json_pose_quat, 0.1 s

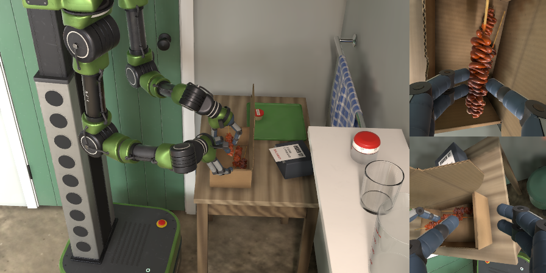R 470 -185 187, 52 45 -72, 9 -87 -48, 50, tips 0 -34 146, 12 33 147, -12 33 147. L 459 -7 115, 27 5 -96, 95 16 27, 21, tips 0 19 145, 12 -18 146, -12 -19 146. Base. Camera 608 -1560 1357, -12 78 -61, 99 15 0
{"right": {"position": [0.470, -0.185, 0.187], "rotation": [0.250, -0.928, 0.023, -0.275], "gripper": 0.050, "thumb": [0.000, -0.034, 0.146], "index": [0.012, 0.033, 0.147], "middle": [-0.012, 0.033, 0.147]}, "left": {"position": [0.459, -0.007, 0.115], "rotation": [0.088, 0.639, 0.757, 0.106], "gripper": 0.021, "thumb": [0.000, 0.019, 0.145], "index": [0.012, -0.018, 0.146], "middle": [-0.012, -0.019, 0.146]}, "base": [0.000, 0.000, 0.000]}

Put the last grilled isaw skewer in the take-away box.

{"right": {"index": [0.012, 0.033, 0.146], "middle": [-0.012, 0.033, 0.146]}, "left": {"position": [0.465, -0.029, 0.071], "rotation": [0.090, 0.656, 0.743, 0.096], "gripper": 0.006, "thumb": [0.000, 0.015, 0.144], "index": [0.012, -0.015, 0.145], "middle": [-0.012, -0.015, 0.145]}}
